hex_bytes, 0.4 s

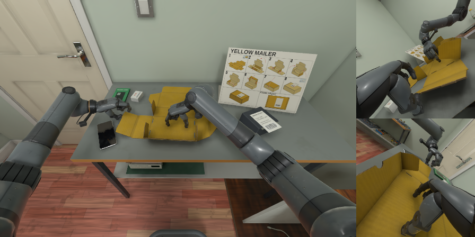R -10 537 470, -3 100 1, -98 -3 19, 53, tips 19 -5 123, 27 84 126, 6 44 74, -13 40 65. L -266 514 519, 54 81 22, -76 59 -28, 23, tips 17 -20 106, 26 -74 109, 6 -44 75, -13 -40 67. Base. Head 0 47. Camera 555, 0 73 69, 100 0 0

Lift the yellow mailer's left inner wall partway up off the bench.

80080080080080080074A80080080080080080080080080080080080080D7DF7F58197FA7FFEAD80580180F800800800800800800800800800800800800800800
